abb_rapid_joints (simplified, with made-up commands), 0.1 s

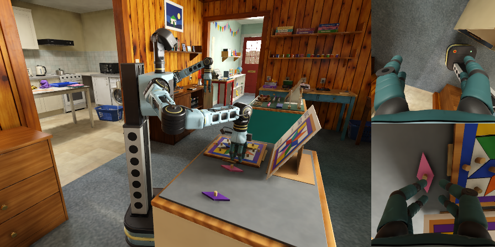R joints 54 67 -56 100 77 -92 -33, 466 -353 70, 0 1 -100, 47 88 1, 21, tips 19 -19 131, 19 18 131, -19 18 131, -19 -18 131. L joints -37 86 63 110 97 -115 109, 355 449 261, 0 0 -100, 0 -100 0, 112, tips 19 66 131, 19 -66 131, -19 -66 131, -19 66 131. Torso joints 641. Base. Camera 274 -1193 504, -6 95 -31, 100 6 0
T_ROB_R: MoveAbsJ [53.7,66.6,-56.0,100.0,76.8,-91.9,-33.1], v10, fine, tool0;
T_ROB_R: g_MoveTo 20.7;
T_ROB_R: Set_thumb [18.6,-18.6,131.0];
T_ROB_R: Set_index [18.6,18.3,130.8];
T_ROB_R: Set_middle [-18.6,18.5,131.0];
T_ROB_R: Set_ring [-18.6,-18.3,130.8];
T_ROB_L: MoveAbsJ [-36.7,86.4,62.8,110.1,96.6,-115.4,108.8], v10, fine, tool0;
T_ROB_L: g_MoveTo 111.7;
T_ROB_L: Set_thumb [18.6,66.1,131.1];
T_ROB_L: Set_index [18.6,-66.1,131.0];
T_ROB_L: Set_middle [-18.6,-66.1,131.0];
T_ROB_L: Set_ring [-18.6,66.1,131.0];
Set_torso [641.4];
Set_base [0.0,0.0,0.0];

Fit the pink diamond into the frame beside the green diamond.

T_ROB_R: MoveAbsJ [52.5,69.0,-55.9,99.9,77.5,-90.6,-37.7], v150, fine, tool0;
T_ROB_R: g_MoveTo 20.8;
T_ROB_R: Set_index [18.6,17.7,130.6];
T_ROB_R: Set_middle [-18.6,18.1,130.9];
T_ROB_R: Set_ring [-18.6,-18.4,130.8];
T_ROB_L: MoveAbsJ [-36.8,86.5,62.7,110.1,96.6,-115.3,108.8], v10, fine, tool0;
Set_base [0.1,0.0,0.0];
